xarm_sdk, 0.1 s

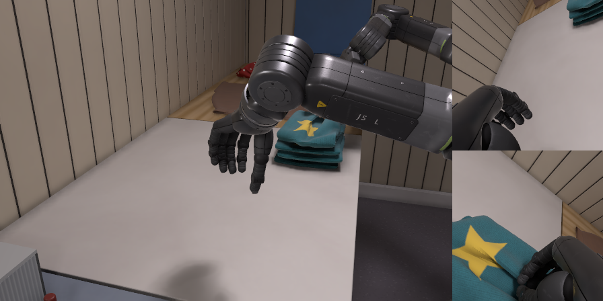R 449 -233 125, -1 0 -100, 95 -31 -1, 0, tips 15 41 123, 21 55 125, 4 56 125, -13 56 121, -28 59 109. L 630 325 183, 8 -3 -100, -43 90 -6, 52, tips 15 -14 124, 21 -80 125, 4 -80 125, -13 -80 122, -28 -83 109. Base. Camera 597 944 479, 10 -92 -38, -99 -10 -1
right.set_servo_cartesian([449.3, -232.6, 125.2, -179.7, 0.3, 71.9])
right.set_gripper_position(0)
right.move_thumb(15.3, 40.8, 123.1)
right.move_index(21.0, 55.0, 125.1)
right.move_middle(4.2, 56.2, 124.8)
right.move_ring(-12.5, 56.4, 121.4)
right.move_little(-28.0, 58.7, 109.5)
left.set_servo_cartesian([630.4, 324.7, 183.2, -176.3, 3.4, -154.2])
left.set_gripper_position(458)
left.move_thumb(15.4, -13.5, 124.4)
left.move_index(20.8, -80.2, 125.1)
left.move_middle(3.9, -80.4, 125.2)
left.move_ring(-12.6, -80.4, 121.8)
left.move_little(-28.0, -83.0, 108.9)
base.move(0.0, 0.0, 0.0)

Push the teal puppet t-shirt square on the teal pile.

right.set_servo_cartesian([449.9, -233.3, 111.2, -179.7, 0.3, 71.9])
right.set_gripper_position(30)
right.move_thumb(15.3, 37.6, 124.0)
right.move_index(21.0, 56.1, 125.2)
right.move_middle(4.2, 56.0, 124.8)
right.move_ring(-12.5, 56.3, 121.4)
right.move_little(-27.9, 58.6, 109.5)
left.set_servo_cartesian([630.4, 324.6, 183.2, -176.3, 3.4, -154.2])
left.set_gripper_position(462)
left.move_thumb(15.4, -13.3, 124.4)
left.move_index(20.7, -80.4, 125.1)
left.move_middle(3.9, -80.1, 125.2)
left.move_ring(-12.5, -80.6, 121.9)
left.move_little(-28.0, -83.2, 108.8)
